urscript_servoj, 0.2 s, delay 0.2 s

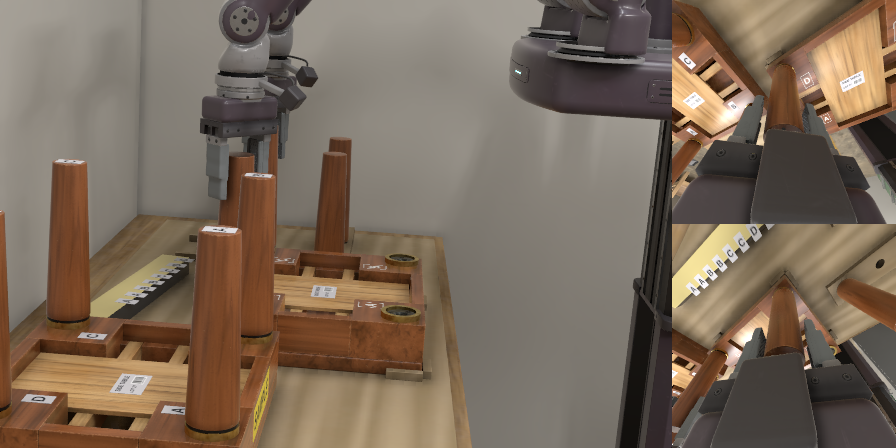R joints -19 54 23 60 0 42 49, 535 -21 1092, 0 0 -100, -50 -87 0, 56. L joints 10 52 22 68 0 38 -52, 536 273 1091, 0 0 -100, -67 -74 0, 56. Torso joints 976. Base. Camera 329 1748 1391, 5 -97 -22, -100 -6 6
servoj([-0.3385, 0.9471, 0.4018, 1.0538, 0.0018, 0.7320, 0.8620]) # right
rq_move(103) # right
servoj([0.1749, 0.9024, 0.3883, 1.1878, 0.0041, 0.6640, -0.9087]) # left
rq_move(104) # left
set_torso([0.976])
set_base([0.000, 0.000, 0.0000])

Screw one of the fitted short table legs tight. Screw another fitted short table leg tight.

servoj([-0.3374, 0.9413, 0.4061, 1.0587, 0.0013, 0.7241, 0.0156]) # right
servoj([0.1724, 0.8993, 0.3910, 1.1878, -0.0051, 0.6637, -0.0554]) # left
